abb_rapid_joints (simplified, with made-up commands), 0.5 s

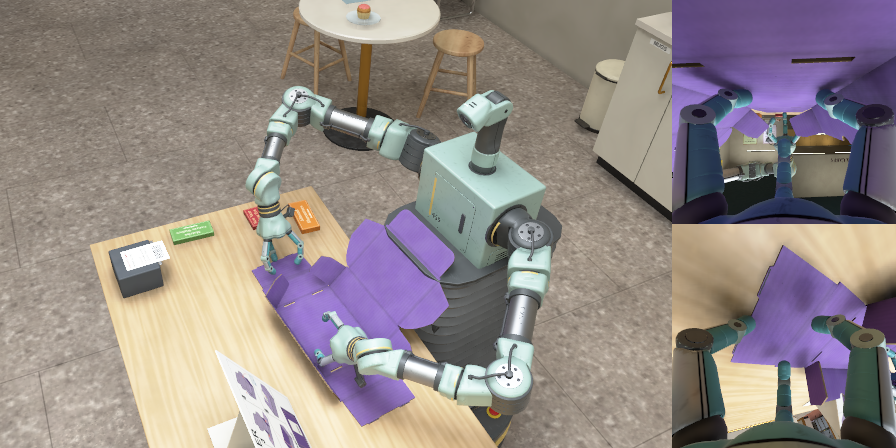R joints 106 55 -119 106 -86 68 111, 465 -240 830, -1 37 -93, -1 93 37, 71, tips 0 -44 146, 37 22 146, -37 22 145. L joints 76 45 -88 101 -75 53 50, 480 55 835, -4 -79 -61, 88 26 -39, 80, tips 0 48 146, 42 -24 146, -42 -24 146. Torso joints 257. Base. Camera 1046 906 2127, -41 -62 -67, -85 52 4
T_ROB_R: MoveAbsJ [106.0,55.4,-118.8,105.8,-86.2,68.1,110.6], v10, fine, tool0;
T_ROB_R: g_MoveTo 70.8;
T_ROB_R: Set_thumb [0.0,-44.2,145.5];
T_ROB_R: Set_index [37.3,21.5,145.7];
T_ROB_R: Set_middle [-37.0,21.6,145.3];
T_ROB_L: MoveAbsJ [75.7,45.4,-87.7,101.4,-74.9,53.5,50.2], v10, fine, tool0;
T_ROB_L: g_MoveTo 80.3;
T_ROB_L: Set_thumb [0.0,48.3,146.4];
T_ROB_L: Set_index [41.7,-23.9,146.4];
T_ROB_L: Set_middle [-41.7,-23.8,146.2];
Set_torso [256.6];
Set_base [0.0,0.0,0.0];

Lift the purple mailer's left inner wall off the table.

T_ROB_R: MoveAbsJ [97.1,63.5,-109.7,99.0,-66.4,67.6,88.7], v80, fine, tool0;
T_ROB_R: g_MoveTo 68.9;
T_ROB_R: Set_thumb [0.0,-41.0,145.7];
T_ROB_R: Set_index [37.2,21.5,145.8];
T_ROB_R: Set_middle [-36.9,21.1,145.4];
T_ROB_L: MoveAbsJ [74.8,45.3,-88.0,101.1,-75.3,53.0,49.7], v20, fine, tool0;
T_ROB_L: g_MoveTo 93.7;
T_ROB_L: Set_thumb [0.0,53.1,146.7];
T_ROB_L: Set_index [59.7,-20.9,146.4];
T_ROB_L: Set_middle [-42.1,-23.9,146.2];
Set_base [0.0,-0.1,0.0];
